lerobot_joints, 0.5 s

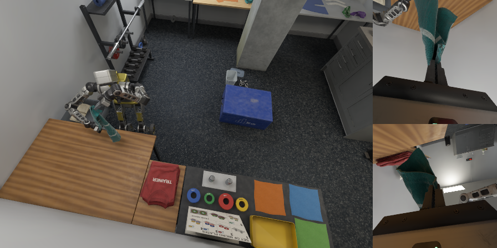R joints 51 51 -65 112 -41 27 -74, 425 -13 1011, 16 98 -10, -99 16 0, 4. L joints 119 26 -51 64 -71 88 -21, 472 67 1427, 36 -77 -52, 93 30 20, 3. Torso joints 398. Base. Camera 1093 687 2361, -49 1 -87, -3 100 2
{"right_j1.pos": 50.6, "right_j2.pos": 51.1, "right_j3.pos": -65.1, "right_j4.pos": 111.8, "right_j5.pos": -41.4, "right_j6.pos": 26.7, "right_j7.pos": -74.3, "right_grip.pos": 3, "left_j1.pos": 119.0, "left_j2.pos": 26.3, "left_j3.pos": -51.4, "left_j4.pos": 64.2, "left_j5.pos": -70.7, "left_j6.pos": 88.4, "left_j7.pos": -21.1, "left_grip.pos": 3, "t1.pos": 398.5, "forward.pos": 0.0, "left.pos": 0.0, "turn_left.pos": 0.0}

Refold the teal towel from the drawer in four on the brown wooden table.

{"right_j1.pos": 72.5, "right_j2.pos": 63.0, "right_j3.pos": -75.5, "right_j4.pos": 117.6, "right_j5.pos": -49.5, "right_j6.pos": 31.0, "right_j7.pos": -52.7, "right_grip.pos": 5, "left_j1.pos": 111.6, "left_j2.pos": 34.0, "left_j3.pos": -47.8, "left_j4.pos": 66.9, "left_j5.pos": -66.3, "left_j6.pos": 89.2, "left_j7.pos": -27.5, "left_grip.pos": 0, "t1.pos": 398.7, "forward.pos": -0.3, "left.pos": 0.1, "turn_left.pos": 0.0}
